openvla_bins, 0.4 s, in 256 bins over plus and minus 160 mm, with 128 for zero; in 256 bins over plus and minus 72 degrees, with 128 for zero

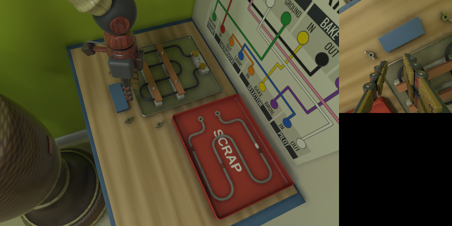R -119 -70 636, -6 43 90, 6 -90 43, 32. Camera 651, 7 -44 -89

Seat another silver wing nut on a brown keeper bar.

121 180 133 131 107 84 62
